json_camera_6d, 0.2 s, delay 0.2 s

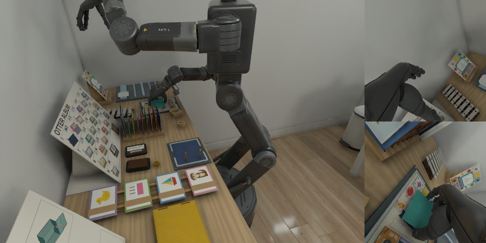R -145 -111 1281, -6 54 84, -97 18 -19, 50, tips 15 3 125, 15 92 125, 6 44 68, -10 41 61, -21 40 55. L -380 -420 967, 4 81 59, 98 7 -16, 96, tips 15 12 123, 21 -106 124, 4 -106 125, -13 -107 122, -28 -104 102. Base. Camera 1419, -5 -84 -54
{"right": {"position": [-0.145, -0.111, 1.281], "rotation": [0.252, 0.821, -0.512, -0.965, 0.179, -0.190], "gripper": 0.050, "thumb": [0.015, 0.003, 0.125], "index": [0.015, 0.092, 0.125], "middle": [0.006, 0.044, 0.068], "ring": [-0.010, 0.041, 0.061], "little": [-0.021, 0.040, 0.055]}, "left": {"position": [-0.380, -0.420, 0.967], "rotation": [0.169, -0.583, 0.795, 0.985, 0.067, -0.161], "gripper": 0.096, "thumb": [0.015, 0.012, 0.123], "index": [0.021, -0.106, 0.124], "middle": [0.004, -0.106, 0.125], "ring": [-0.013, -0.107, 0.122], "little": [-0.028, -0.104, 0.102]}, "base": [0.000, 0.000, 0.000]}

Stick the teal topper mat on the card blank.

{"right": {"position": [-0.145, -0.107, 1.284], "rotation": [0.247, 0.831, -0.498, -0.967, 0.177, -0.184], "gripper": 0.035, "thumb": [0.015, 0.008, 0.124], "index": [0.015, 0.087, 0.125], "middle": [0.006, 0.044, 0.068], "ring": [-0.010, 0.041, 0.062], "little": [-0.021, 0.040, 0.056]}, "left": {"position": [-0.380, -0.420, 0.968], "rotation": [0.169, -0.583, 0.795, 0.985, 0.066, -0.161], "gripper": 0.096, "thumb": [0.015, 0.012, 0.123], "index": [0.021, -0.106, 0.124], "middle": [0.004, -0.106, 0.125], "ring": [-0.013, -0.107, 0.122], "little": [-0.028, -0.104, 0.102]}, "base": [0.000, 0.000, 0.000]}
